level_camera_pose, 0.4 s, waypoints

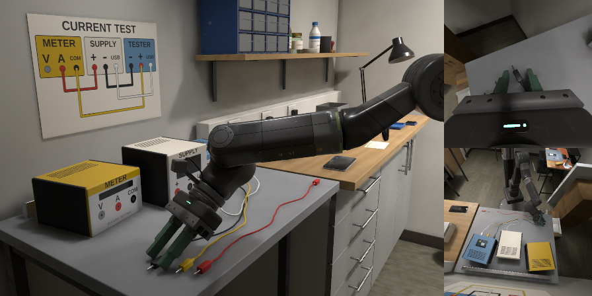R -119 351 623, -62 66 -42, -56 0 83, 38. Camera 369, 0 24 97, 100 2 0
R470588406438566458444500583038

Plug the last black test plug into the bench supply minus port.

R470588406438566458444500583001
